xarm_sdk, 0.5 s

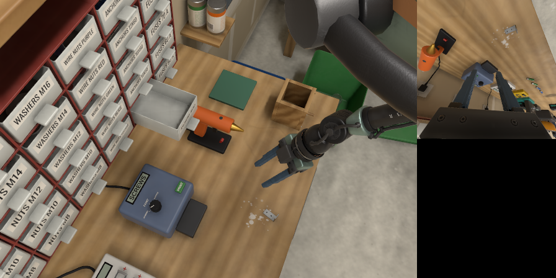R 120 -403 199, 49 -13 -86, 8 99 -10, 44. Camera 374 -124 1025, -17 -44 -88, -94 35 0
arm.set_servo_cartesian([120.4, -402.7, 198.5, -173.3, 29.5, 178.6])
arm.set_gripper_position(472)

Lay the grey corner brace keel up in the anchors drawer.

arm.set_servo_cartesian([76.6, -357.2, 139.8, -176.4, 20.4, 195.5])
